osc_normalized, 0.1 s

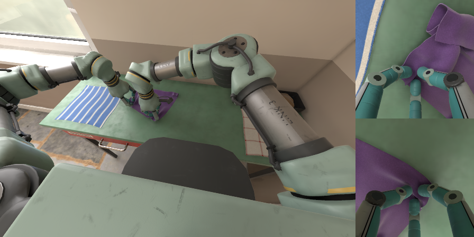R 419 190 756, 6 -3 -100, -91 40 -7, 14, tips 0 -13 147, 13 7 146, -15 8 147. L 484 344 756, 17 -13 -98, 79 -57 21, 12, tips 0 13 147, 12 -6 146, -14 -6 146. Base. Head 10 56. Camera 94 15 1243, 55 9 -83, 17 -99 0

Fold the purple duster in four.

[-0.004, 0.003, 0.000, 0.000, 0.000, 0.000, 0.92, 0.000, 0.010, 0.000, -0.007, -0.004, 0.000, 0.006, -0.002, 0.000, -0.005, 0.004, -0.002, 0.000, 0.000, 0.000, 0.93, 0.000, -0.010, 0.000, -0.008, 0.001, 0.002, 0.006, 0.007, 0.003, 0.000, 0.000, 0.000, 0.000, 0.000]
